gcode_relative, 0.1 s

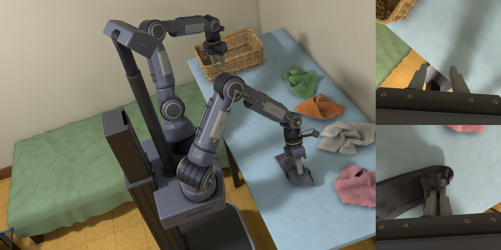R 467 -209 866, -5 -40 -91, -12 -91 41, 6. L 355 430 1039, 0 -1 -100, 65 -76 0, 44. Base. Camera 40 -1160 2201, 4 73 -68, 94 -25 -22

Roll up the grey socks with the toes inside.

T1 G91 G1 X0.3 Y4.0 Z0.5 A-2.8 B0.3 C0.9 S4.8
T2 G91 G1 X0.0 Y0.4 Z-0.2
